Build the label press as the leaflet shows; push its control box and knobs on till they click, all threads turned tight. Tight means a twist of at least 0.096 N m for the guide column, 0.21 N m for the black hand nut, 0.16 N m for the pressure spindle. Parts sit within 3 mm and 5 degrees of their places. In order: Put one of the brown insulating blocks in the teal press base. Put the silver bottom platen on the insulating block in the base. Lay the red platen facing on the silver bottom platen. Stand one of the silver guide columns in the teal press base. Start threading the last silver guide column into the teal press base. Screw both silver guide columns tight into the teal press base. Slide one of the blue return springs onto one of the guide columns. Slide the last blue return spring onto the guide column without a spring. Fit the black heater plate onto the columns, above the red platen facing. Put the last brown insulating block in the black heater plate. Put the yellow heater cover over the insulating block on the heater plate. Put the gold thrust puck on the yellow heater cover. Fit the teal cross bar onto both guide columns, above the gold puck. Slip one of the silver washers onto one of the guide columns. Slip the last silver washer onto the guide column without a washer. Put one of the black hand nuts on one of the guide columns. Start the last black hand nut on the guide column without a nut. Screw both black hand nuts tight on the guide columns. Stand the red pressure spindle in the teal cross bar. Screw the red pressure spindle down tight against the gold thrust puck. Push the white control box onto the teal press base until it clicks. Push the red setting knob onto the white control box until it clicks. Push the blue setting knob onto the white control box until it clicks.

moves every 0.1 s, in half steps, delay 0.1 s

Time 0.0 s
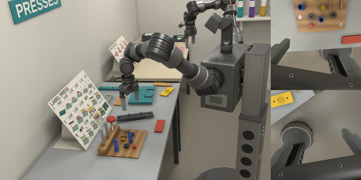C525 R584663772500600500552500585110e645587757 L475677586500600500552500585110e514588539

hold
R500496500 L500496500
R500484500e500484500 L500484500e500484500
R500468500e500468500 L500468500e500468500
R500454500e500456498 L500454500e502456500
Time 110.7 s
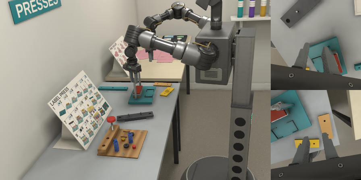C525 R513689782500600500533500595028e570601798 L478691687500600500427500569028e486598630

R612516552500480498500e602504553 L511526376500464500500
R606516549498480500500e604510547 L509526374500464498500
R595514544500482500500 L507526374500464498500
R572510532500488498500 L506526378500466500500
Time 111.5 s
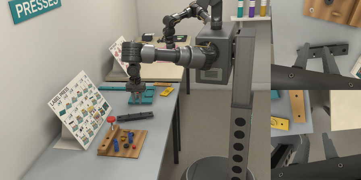C525 R548694799500600500512500599028e604605814 L481702638500600500403500526028e484605580

L507526376498466500500
L509526376498464500500
L508526378500464500500e566528389
L509526376500464500500
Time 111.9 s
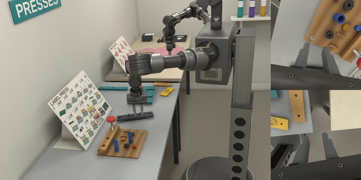C525 R548694799500600500512500599028e604605814 L483708608500600500400500497028e493612555

L509526376498464500500
L508524386498468500500
L505522398500470500500
L503516422500478500500
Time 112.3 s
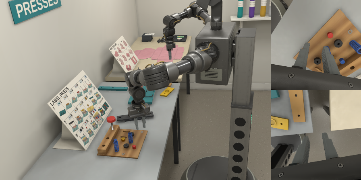C525 R548694799500600500512500599028e604605814 L485713583500600500404501471028e510620534

L502510448498486500500
L502504474498492502500
L501502492
L500500498
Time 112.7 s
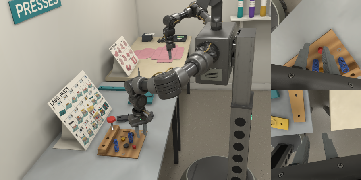C525 R548694799500600500512500599028e604605814 L485716571500600500408500460028e519625526

hold
hold
B504500497
B517500490
B533499479
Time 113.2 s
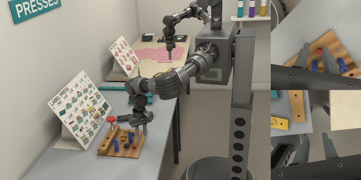C525 R548694799500600500512500599028e604605814 L485716570500600500408500460028e519625526

R494506505 L491502507 B545499470
B550499468
B547499471
B536499476
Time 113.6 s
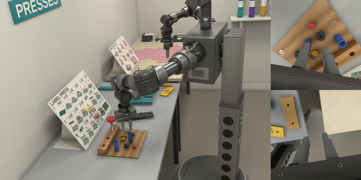C525 R543694811500600500519500598028e600605822 L462716589500600500406500467028e493625541

L506498495500500500500 B519500487
R509492493 L509496491
hold
R502496496
